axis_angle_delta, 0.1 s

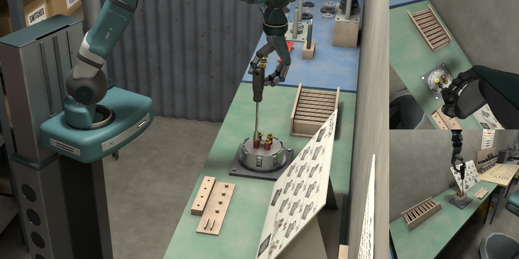R 437 293 300, -50 -33 -80, 67 44 -60, 37, tips 15 20 124, 24 71 125, 6 73 125. Base. Camera 1182 -1097 1041, -50 71 -50, 83 56 -2

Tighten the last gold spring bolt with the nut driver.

position: 0.0 -0.2 0.0; rotation: 0.00 0.00 -1.00 29.0; gripper: 2.2; thumb: 0.2 1.1 -0.2; index: -0.1 -0.6 -0.2; middle: 0.0 -0.6 -0.2
base: 0.0 0.0 0.0
